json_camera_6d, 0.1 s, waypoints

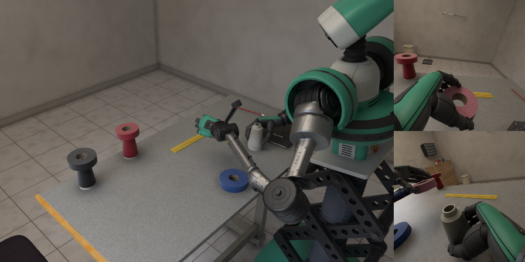R 243 33 1492, -50 83 -25, -84 -39 39, 50, tips 15 13 124, 21 77 125, 4 79 126, -13 78 121, -28 74 109. L 72 -18 1373, 30 17 94, 85 41 -35, 80, tips 15 0 126, 21 -89 126, 4 -99 125, -13 -96 122, -28 -93 107. Camera 1615, 1 -85 -53
{"right": {"position": [0.243, 0.033, 1.492], "rotation": [-0.223, -0.402, -0.888, -0.838, -0.387, 0.385], "gripper": 0.050, "thumb": [0.015, 0.013, 0.124], "index": [0.021, 0.077, 0.125], "middle": [0.004, 0.079, 0.126], "ring": [-0.013, 0.078, 0.121], "little": [-0.028, 0.074, 0.109]}, "left": {"position": [0.072, -0.018, 1.373], "rotation": [0.441, -0.897, 0.024, 0.845, 0.407, -0.347], "gripper": 0.080, "thumb": [0.015, 0.000, 0.126], "index": [0.021, -0.089, 0.126], "middle": [0.004, -0.099, 0.125], "ring": [-0.013, -0.096, 0.122], "little": [-0.028, -0.093, 0.107]}}

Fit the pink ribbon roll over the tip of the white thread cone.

{"right": {"position": [0.243, 0.033, 1.492], "rotation": [-0.221, -0.400, -0.889, -0.842, -0.382, 0.381], "gripper": 0.036, "thumb": [0.016, 0.033, 0.121], "index": [0.021, 0.067, 0.124], "middle": [0.004, 0.072, 0.124], "ring": [-0.013, 0.076, 0.122], "little": [-0.028, 0.074, 0.109]}, "left": {"position": [0.115, -0.046, 1.402], "rotation": [0.510, -0.859, -0.035, 0.760, 0.470, -0.448], "gripper": 0.066, "thumb": [0.014, -0.015, 0.127], "index": [0.021, -0.084, 0.126], "middle": [0.004, -0.092, 0.125], "ring": [-0.013, -0.093, 0.121], "little": [-0.028, -0.094, 0.107]}}
